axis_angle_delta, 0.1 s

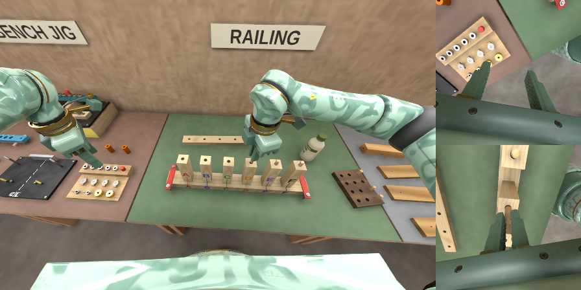R 386 -118 1037, 0 0 -100, -97 -25 1, 10. L 378 352 1055, -1 1 -100, -78 -63 1, 53. Base. Head -1 52. Camera 125 -2 1418, 62 -1 -78, -2 -100 0

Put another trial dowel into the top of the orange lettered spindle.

right position: -0.1 0.0 -1.1; rotation: 0.88 -0.03 0.47 0.1; gripper: 0.0
left position: 0.0 0.0 0.0; gripper: 5.3
base: 0.0 0.0 0.0
